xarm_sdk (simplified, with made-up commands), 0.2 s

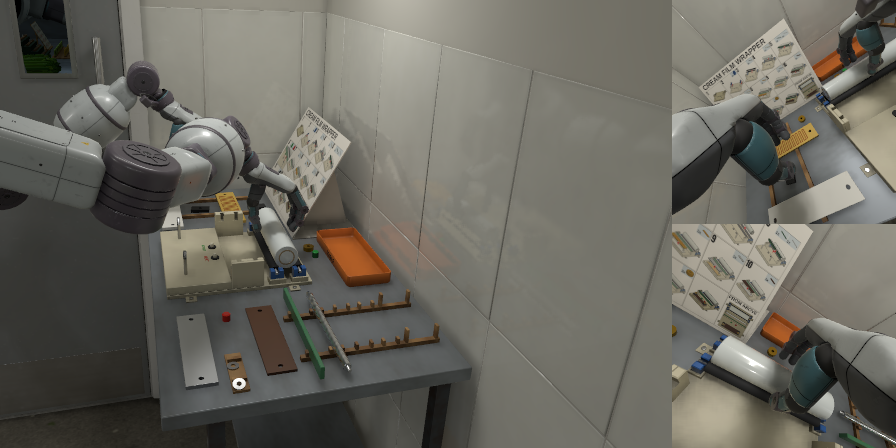R 794 197 895, 1 0 -100, 100 1 1, 65, tips 21 15 153, 34 100 155, 9 101 155. L 624 473 971, 0 0 -100, -100 -1 0, 41, tips 21 -28 153, 33 -89 154, 9 -89 154. Base. Camera 523 -1140 1476, 28 88 -39, 96 -28 5
right.set_servo_cartesian([793.7, 196.7, 894.7, 179.6, -0.3, 90.7])
right.set_gripper_position(462)
right.move_thumb(21.4, 15.5, 153.1)
right.move_index(33.8, 100.5, 154.7)
right.move_middle(9.4, 100.7, 154.6)
left.set_servo_cartesian([623.6, 473.4, 970.6, 179.9, 0.1, -89.3])
left.set_gripper_position(290)
left.move_thumb(20.9, -27.6, 153.0)
left.move_index(33.2, -88.6, 154.1)
left.move_middle(8.6, -88.7, 154.2)
base.move(0.0, 0.0, 0.0)

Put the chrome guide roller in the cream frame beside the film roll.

right.set_servo_cartesian([797.5, 159.3, 912.9, 179.8, -0.2, 90.6])
right.set_gripper_position(350)
right.move_thumb(21.4, 25.3, 153.2)
right.move_index(33.8, 91.8, 154.7)
right.move_middle(9.4, 91.9, 154.6)
left.set_servo_cartesian([623.2, 473.2, 970.6, 179.8, 0.1, -89.3])
left.move_thumb(21.0, -27.4, 153.0)
left.move_index(33.2, -88.0, 154.1)
base.move(0.0, 0.1, 0.0)
